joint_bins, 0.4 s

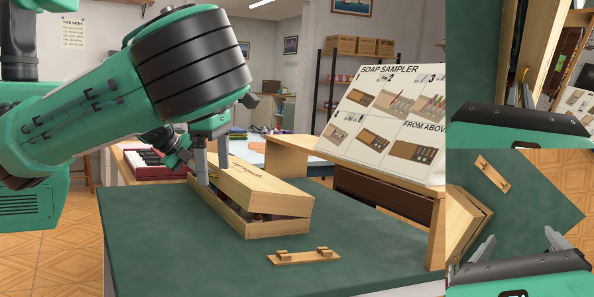R joints 127 56 -104 130 -70 88 -68, 424 -226 195, 11 1 -99, -65 -76 -8, 107. L joints 94 39 -97 138 38 -93 10, 521 116 107, 78 -1 -63, 63 0 78, 9. Torso joints 454. Base. Camera 153 -957 379, 36 92 -17, 93 -36 5

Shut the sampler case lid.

128 128 128 128 128 128 128 249 117 126 117 131 106 124 135 14 128 128 128 128
